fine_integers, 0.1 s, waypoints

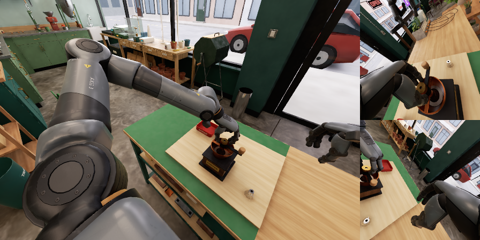R 568 -100 1137, 0 -1 -100, 90 44 0, 41, tips 17 18 123, 26 75 125, 6 76 125, -13 40 67. L 529 159 1020, 1 0 -100, -57 82 0, 34, tips 17 -21 124, 26 -72 124, 6 -72 125, -13 -40 66. Camera 114 55 1469, 57 50 -66, 66 -75 0
56779,-9954,113652,16551,26627,-109,4100,1693,1809,12345,2614,7549,12457,560,7567,12457,-1309,4024,6725,52939,15887,101969,-9396,29928,-58,3439,1690,-2122,12365,2582,-7203,12442,560,-7220,12454,-1313,-4043,6627

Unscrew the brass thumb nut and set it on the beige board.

56776,-9946,113662,16716,26533,-120,4046,1706,1768,12331,2595,7538,12445,560,7588,12462,-1306,3997,6621,52767,15753,101913,1151,31316,-43,3435,1611,-2103,12303,2570,-7174,12517,560,-7190,12460,-1335,-4055,6582
